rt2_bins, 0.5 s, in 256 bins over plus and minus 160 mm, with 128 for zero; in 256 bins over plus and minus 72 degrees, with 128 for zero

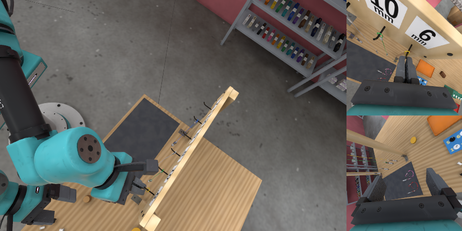R 595 -262 253, 77 4 -64, -40 -75 -53, 94. L 775 -147 400, 67 -9 -74, 7 -98 18, 3. Camera 764 -145 897, 6 39 -92, 93 32 20

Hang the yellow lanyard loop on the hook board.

0 128 128 128 128 128 128 0 129 128 128 128 128 128 254
